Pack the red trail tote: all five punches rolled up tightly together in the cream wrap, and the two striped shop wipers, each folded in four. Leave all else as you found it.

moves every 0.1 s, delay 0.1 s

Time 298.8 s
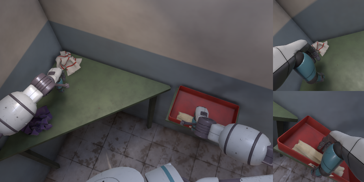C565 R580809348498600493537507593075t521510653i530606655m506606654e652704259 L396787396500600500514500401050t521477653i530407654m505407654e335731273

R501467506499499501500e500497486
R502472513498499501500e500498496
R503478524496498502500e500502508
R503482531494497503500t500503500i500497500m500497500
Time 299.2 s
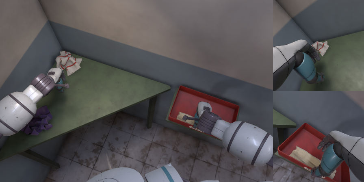C565 R580796351497600492536508593075t521510653i530606655m506606654e652703253 L396787395500600500514500401050t521477653i530407654m505407654e335731273

R503483534494497503500t500505500i500495500m500495500
R503483534495497502500i500495500m500495500
R503482533495497502500t500504500i500495500m500495500
R503484530495497502500t500501500i500499500m500499500
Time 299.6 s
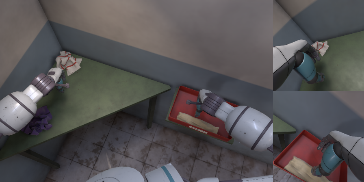C565 R581789364493598484532517593067t522514653i530601655m506601654e652704262 L396788396500600500514500401050t521477653i530407654m505407654e335731273

R503487524496498502500t500509499i500494499m500497499
R502492517t500501500i500499500m500499500e498506513
R501496508499500501500t500503500i500497500m500498500
R500499502t500498500i500502500m500500501
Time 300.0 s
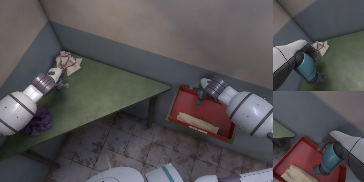C565 R582783374491597478528524593057t522520653i530596654m506598654e651706270 L396788396500600500514500401050t521477653i530407654m505407654e335731273

hold
Ri500502500
R497500499501499499500t500503500i500497500m500497499
R489500499501498499500t500507500i500493500m500493499 L499501500
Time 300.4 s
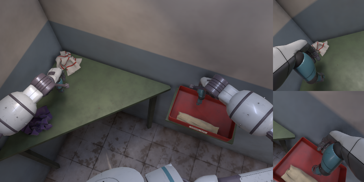C565 R581783374491597477528524593060t521518653i530598654m506598655e651706271 L396787396500600500514500401050t521477653i530407654m505407654e335731273

R478499499501496499500t500510500i500490500m500490500 Lt500499500
R466498499502494499500t500511500i500489500m500489500 L497501499
R457498499502492498500t500501500i500499500m500501500 L496501499
R455498499502492497500t500508499i500495499m500498499 L495502498499501500500t500496500i499502500m501501500e498496498
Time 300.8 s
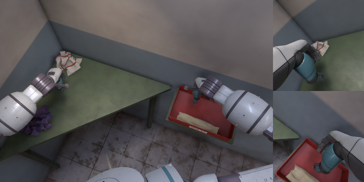C565 R573782374493597479524522595039t522528653i530587654m506588654e650707275 L395788395500600500514500401049t522477653i530407654m505407654e334731272

R454498499502492498500t500499500i500498500m500497500 L496501499t499500500i499500500m501500500
R455498499503492498500t500503500i500497500 L497501499t500497500i500502500m500501500
R456498498503492498500t500499500i500501500m500501500 L497501498t500501500i501500500
R455498498502492498500t501511498i500494499m500498499 L496501498500500499500t500499500i500501500
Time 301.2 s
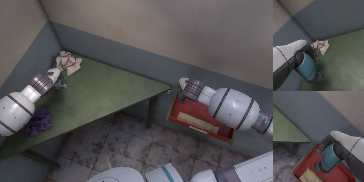C565 R555781373499598482513518597034t521531653i530584654m506585654e646709289 L393788395500600499513499401047t521475653i530408654m506407654e334730271

R455498498502492498500t500500501i500499500m500498500 L496501499499500499500t500495500i500503500m500502500
R455499498502492498500t500502500i500499500m500499500 L496501499t500501500i500499500m500499500
R456499501502492499500t500510498i500494499m500496499 L496501499t500501500i500500501m500501500
R456500506502493500500t500499501i500501501m500500501e478508540 L496501498500501500500i500499500
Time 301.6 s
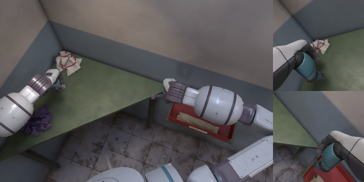C565 R537781372504599486502514599028t522534653i530582654m506584654e640714304 L392789394501600498513498401042t521472653i530410654m506409654e333730270

R457502509501495500500t499495501m500500501 L496502498m500499500
R458502511500496501500 L496501499i500501500m500501500
R458504512500496501500t500497500 L496502499i499500500m500499500
R458503513501495501500 L496501499499500500500t500496500i500502500m500501500
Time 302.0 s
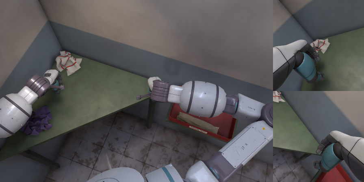C565 R517781376505599487494513599030t521533653i530583655m506583655e626718325 L390789393501600498512498401044t521474653i530410655m506409654e332730269

R458503512501495501500 L497501498t500499500i500501500
R458502511500496501500e468506533 L497501498
R458503512500496501500e468505531 L497501498500501499500t500496500i500504500m500502500
R458502512501496501500e467505529 L496501499t500499500i500501500
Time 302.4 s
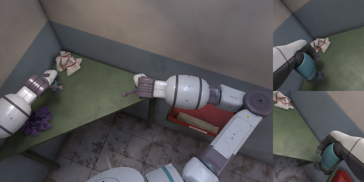C565 R501782380505599488488513598030t521533653i530583655m506583655e616721336 L389790393501600497512497401042t521473653i530411655m506409654e332730268

R458503512501495501500 L495501499t500498500i500502500m500501500
R458503512501495501500 L496502498499500500500t500502500i500499500m500502500
R458503512501496501500 L496501498t500501500i500501500
R458503512501496501500 L496501499i501500500
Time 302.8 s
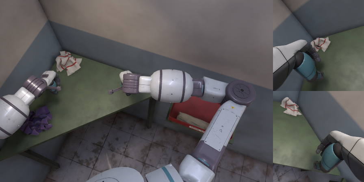C565 R484783385505599489481512597030t521533653i530583655m506583655e602724347 L387790392501600497511497401038t521471653i530413655m506411654e331730267

R458503512501496501500e464504521 L496501499i500501500m500499500
R458503511501495501500e465502519 L496501498t500499500m500501500
R458502512501495502500e465503517 L496501498499501500500m500499500
R459503513501496501500e466506515 L496501498t500496500i500503500m500501500
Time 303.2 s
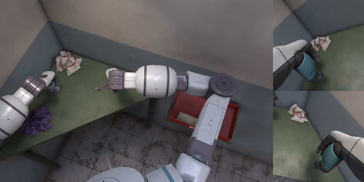C565 R466785390505599490475511596030t521533653i530583655m506583655e586726356 L386791392501600496512496401038t521471653i530413655m506412654e331731266

R462505517501497500500e465505514 L497501499t500499500i500501500m500502500
R465509522501498499500e465504513 L497501499500500499500m500502500
R468511527501498499500e465504511 L497502498
R470512529501498498500e465505510 L496501498
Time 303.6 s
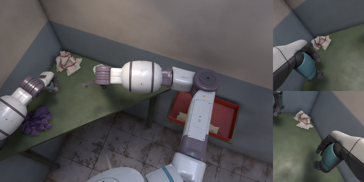C565 R450787397506599490471511595030t521533653i530583655m506583655e571728363 L384791391502600495511495401035t521469653i530415655m506414654e330730265

R470511530e464504509 L496500499500501500500i500501500
R470513529501499498500e463505508 L497502499499501500500t500496499i500503499m500501500
R470512530501499498500e463504506 L497500499t500499500i500501500
R470512530501499498500e462504505 L496501499t500497500i500502500
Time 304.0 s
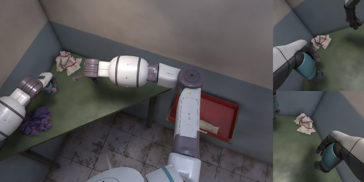C565 R437791409509599490469512594030t521533653i530583655m506583655e555729367 L383792390502600495510495401033t521469653i530416654m506414654e330731264

R470513530502499498500e461504504 L496502498t500501500i500499500
R470513530502498498500e460505503 L496502498t500499500i500501500
R470512530502498498500e459504501 L496500498t500496500i500503500m500502500
R470511530502499498500e458504499 L496500499499501499500t500500501i500500501
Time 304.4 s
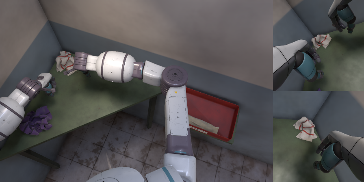C565 R424797421513599491467513594030t521533653i530583655m506583655e538731368 L381792390502600495510494401032t521468653i530417654m506415654e329731263

R472511527502499498500e459503498 L497501499t500501500i500499500m500501500
R478510522 L497502499
R486506516 L498501499t500501500
R494502508501500500500
